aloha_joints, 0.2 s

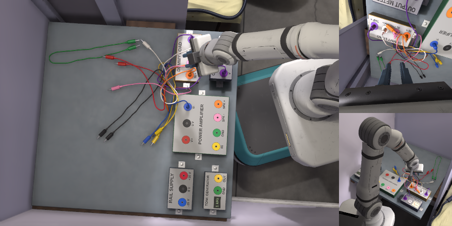R joints 31 6 139 17 9 -49, 425 -208 188, 40 -18 -90, 3 98 -19, 21. Torso joints 506. Base. Camera 551 51 1427, -2 -9 -100, -96 27 -1
[0.545, 0.106, 2.426, 0.304, 0.164, -0.848, 0.19, 0.506, 0.000, 0.000, 0.000]

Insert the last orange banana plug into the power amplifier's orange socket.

[0.560, 0.143, 2.380, 0.165, 0.284, -0.946, 0.19, 0.507, 0.000, 0.000, 0.000]
